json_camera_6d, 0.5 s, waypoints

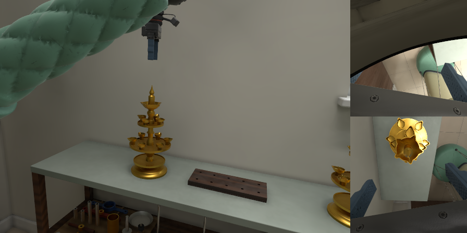R -88 -236 952, -6 97 24, -5 23 -97, 110. L -601 -282 1273, -6 97 24, 66 22 -72, 110. Base. Camera 500, 6 -97 -24
{"right": {"position": [-0.088, -0.236, 0.952], "rotation": [0.997, 0.067, -0.036, -0.050, 0.234, -0.971], "gripper": 0.110}, "left": {"position": [-0.601, -0.282, 1.273], "rotation": [0.749, -0.117, 0.652, 0.660, 0.218, -0.719], "gripper": 0.110}, "base": [0.000, 0.000, 0.000]}

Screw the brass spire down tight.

{"done": true}
